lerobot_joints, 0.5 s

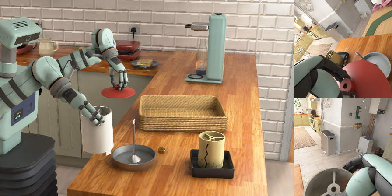R joints 77 85 -29 97 98 -99 125, 584 -381 307, 51 40 -76, 61 -79 0, 50, tips 14 8 105, 18 71 105, 3 70 105. L joints 108 54 -57 101 117 -102 79, 503 53 260, 0 0 -100, -90 44 0, 20, tips 12 -20 104, 20 -52 106, 5 -54 105. Torso joints 224. Base. Camera 997 -1397 743, -24 91 -33, 97 25 1
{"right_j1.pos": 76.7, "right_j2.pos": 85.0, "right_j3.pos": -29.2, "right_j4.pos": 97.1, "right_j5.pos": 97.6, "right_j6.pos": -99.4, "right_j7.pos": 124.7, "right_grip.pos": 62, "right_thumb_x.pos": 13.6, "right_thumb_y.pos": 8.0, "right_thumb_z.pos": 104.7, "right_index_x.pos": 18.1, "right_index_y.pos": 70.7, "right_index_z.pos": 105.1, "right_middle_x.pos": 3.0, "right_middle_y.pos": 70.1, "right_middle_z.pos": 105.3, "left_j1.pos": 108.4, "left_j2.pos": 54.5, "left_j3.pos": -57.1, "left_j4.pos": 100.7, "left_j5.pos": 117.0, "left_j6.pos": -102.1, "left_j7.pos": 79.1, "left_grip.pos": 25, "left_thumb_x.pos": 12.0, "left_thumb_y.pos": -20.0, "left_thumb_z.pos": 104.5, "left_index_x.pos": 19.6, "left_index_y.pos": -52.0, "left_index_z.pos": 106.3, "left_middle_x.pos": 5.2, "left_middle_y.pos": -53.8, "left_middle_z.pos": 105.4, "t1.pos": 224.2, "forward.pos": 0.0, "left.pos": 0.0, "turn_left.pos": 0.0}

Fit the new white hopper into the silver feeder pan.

{"right_j1.pos": 87.3, "right_j2.pos": 72.4, "right_j3.pos": -36.0, "right_j4.pos": 100.3, "right_j5.pos": 97.4, "right_j6.pos": -106.3, "right_j7.pos": 133.6, "right_grip.pos": 43, "right_thumb_x.pos": 15.3, "right_thumb_y.pos": 29.2, "right_thumb_z.pos": 101.6, "right_index_x.pos": 17.6, "right_index_y.pos": 56.9, "right_index_z.pos": 103.5, "right_middle_x.pos": 4.1, "right_middle_y.pos": 62.6, "right_middle_z.pos": 104.1, "left_j1.pos": 108.4, "left_j2.pos": 54.5, "left_j3.pos": -57.0, "left_j4.pos": 100.8, "left_j5.pos": 117.1, "left_j6.pos": -102.1, "left_j7.pos": 79.1, "left_grip.pos": 7, "left_thumb_x.pos": 14.4, "left_thumb_y.pos": -36.0, "left_thumb_z.pos": 100.4, "left_index_x.pos": 18.0, "left_index_y.pos": -42.0, "left_index_z.pos": 103.2, "left_middle_x.pos": 5.0, "left_middle_y.pos": -47.6, "left_middle_z.pos": 103.2, "t1.pos": 224.3, "forward.pos": 0.0, "left.pos": 0.0, "turn_left.pos": 0.0}
